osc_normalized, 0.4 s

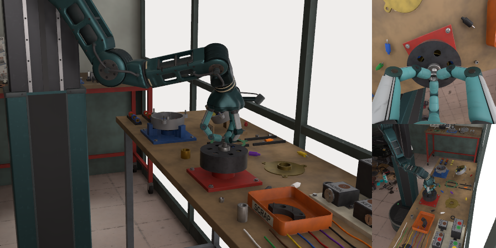R 270 422 106, 0 0 -100, 61 -79 0, 14, tips 0 -16 136, 13 7 135, -13 8 135. Base. Camera 1342 -159 480, -89 38 -26, 39 92 2

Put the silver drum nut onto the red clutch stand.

[-0.003, -0.004, -0.035, 0.000, 0.000, 0.000, 1.00, 0.000, 0.000, 0.000, 0.000, 0.000, 0.000, 0.000, 0.000, 0.000, 0.000, 0.000, 0.000]
